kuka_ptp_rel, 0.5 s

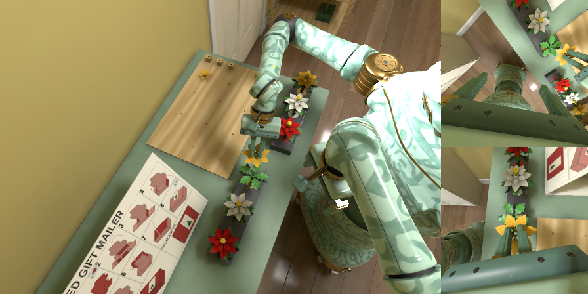R joints 104 61 -81 125 -108 78 -24, 490 -161 911, 20 46 -87, 91 -40 0, 14. L joints 137 18 -84 102 -99 122 -133, 411 28 1071, 0 0 -100, 0 -100 0, 110. Torso joints 185. Base. Camera 658 184 1696, -7 -45 -89, -97 24 -4

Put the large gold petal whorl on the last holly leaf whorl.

R: PTP_REL {A1 -0.91, A2 -8.59, A3 -0.88, A4 -3.91, A5 -4.10, A6 -0.72, A7 5.19}
R: GRIP(9.9)
L: PTP_REL {A1 0.02, A2 -0.05, A3 0.01, A4 -0.01, A5 0.01, A6 0.01, A7 0.04}
